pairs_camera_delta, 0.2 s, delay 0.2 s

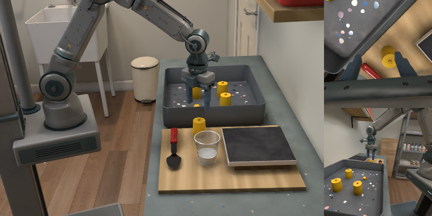R 128 -18 1360, 6 88 47, 73 28 -62, 66. Base. Camera 734, -6 -89 -46

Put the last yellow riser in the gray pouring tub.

position x=-1 y=+20 z=-39 rotation rx=-0.2 ry=+0.6 rz=-0.2 | base forward=+0 left=+0 turn_left=+0.0
